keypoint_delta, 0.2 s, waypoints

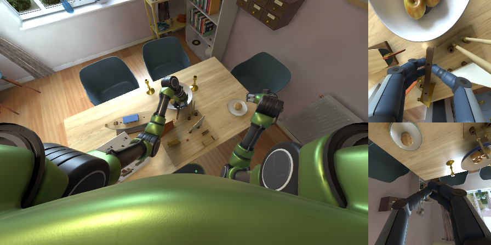R 377 576 423, -12 71 70, -98 1 -18, 0, tips 0 -4 145, 12 5 146, -12 5 146. L -33 756 462, -11 99 2, 98 11 -14, 6, tips 0 10 144, 12 -13 147, -12 -13 146. Base. Head 0 66. Camera 1732, 0 91 41, 100 0 0

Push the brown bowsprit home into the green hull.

R500500500t500502500i500499500m500499500 L466500552490499509501499499t500472483i500527486m500528485 B500500500
